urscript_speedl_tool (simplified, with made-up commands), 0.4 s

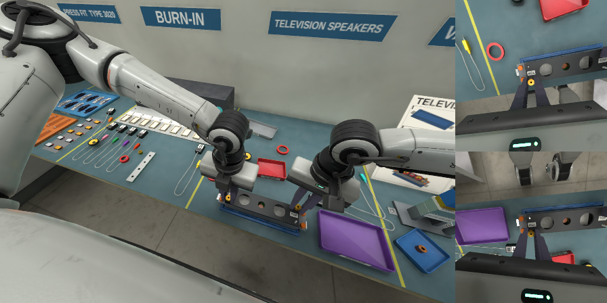R 205 433 179, 0 100 0, -84 0 54, 17. L 3 433 207, 0 100 0, 93 0 -36, 17. Base. Camera 497, 0 74 67, 100 0 0

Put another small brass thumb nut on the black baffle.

right: speedl(in_tool([0.000, 0.001, 0.009, 0.00, 0.00, 0.48]), a=5)
right: rq_move(231)
left: speedl(in_tool([0.000, 0.001, 0.008, -0.01, 0.00, 1.45]), a=5)
left: rq_move(231)
set_base([0.000, 0.000, 0.000])
